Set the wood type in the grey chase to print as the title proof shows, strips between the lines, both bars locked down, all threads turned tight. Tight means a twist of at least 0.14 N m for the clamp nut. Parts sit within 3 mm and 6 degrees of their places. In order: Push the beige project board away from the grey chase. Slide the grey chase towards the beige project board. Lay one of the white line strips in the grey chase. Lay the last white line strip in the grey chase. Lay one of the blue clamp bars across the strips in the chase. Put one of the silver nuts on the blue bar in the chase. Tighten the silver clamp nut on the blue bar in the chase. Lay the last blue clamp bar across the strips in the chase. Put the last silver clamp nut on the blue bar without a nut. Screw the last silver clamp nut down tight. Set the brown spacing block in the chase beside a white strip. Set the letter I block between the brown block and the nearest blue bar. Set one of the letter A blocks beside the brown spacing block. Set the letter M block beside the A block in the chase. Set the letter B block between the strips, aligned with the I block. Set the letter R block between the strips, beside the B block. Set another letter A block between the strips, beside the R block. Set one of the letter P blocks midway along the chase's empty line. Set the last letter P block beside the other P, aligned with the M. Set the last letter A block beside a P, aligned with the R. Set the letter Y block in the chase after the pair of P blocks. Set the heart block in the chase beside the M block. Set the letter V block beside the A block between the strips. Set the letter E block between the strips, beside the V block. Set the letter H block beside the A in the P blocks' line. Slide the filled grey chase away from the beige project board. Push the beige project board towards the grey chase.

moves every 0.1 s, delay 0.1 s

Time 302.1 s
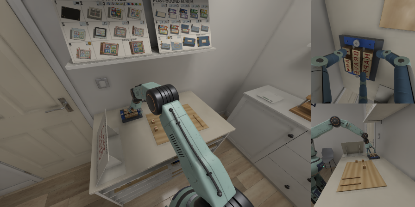C541 R461659417481594528486526404075t500449647i537521647m463521647e511562331

R515499520491527511500t500511500i489494500m511494500
R516501519490527511500t500512500i489494500m511494500
R517502520489528511500t500512500i495497500m509495500
R517504521489527510500t500512500i495497500m505497500
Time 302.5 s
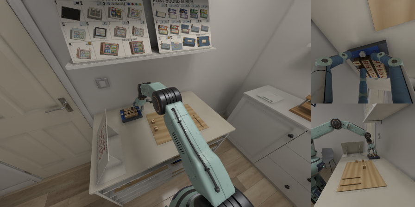C541 R468659426476594523445506417047t500462647i524514647m475514647e516568336

R517506521489526509500t500513500i497498500m503498500
R514509518491522508500t500503499i494497498m505497498
R510511513493516506500t500511495i483490492m516491492
R505509507496510503500t500504499i495497498m505497498
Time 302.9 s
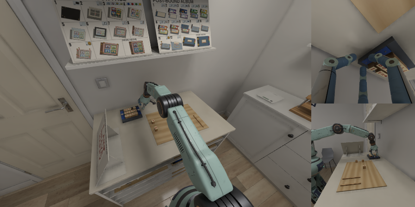C541 R475662434471594518419486443032t500473646i519511646m481511646e521580343

R501507503498505502500t500512497i490494495m510494495
Rt500498503i509505504m491505504
Rt500498502
hold
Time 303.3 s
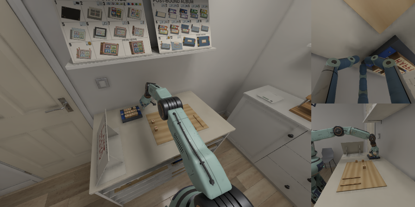C541 R475665435470594517416482449018t500480645i513508644m487508644e522586344

hold
hold
R500507499
R499513499
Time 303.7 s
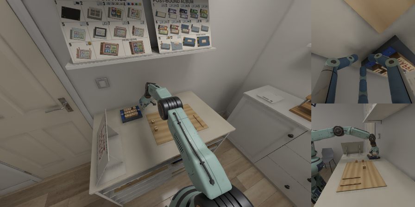C541 R475665435470594517416482449030t500477647i520511646m480511646e522586344

R498515499
R498513499
R498511498
R498510498
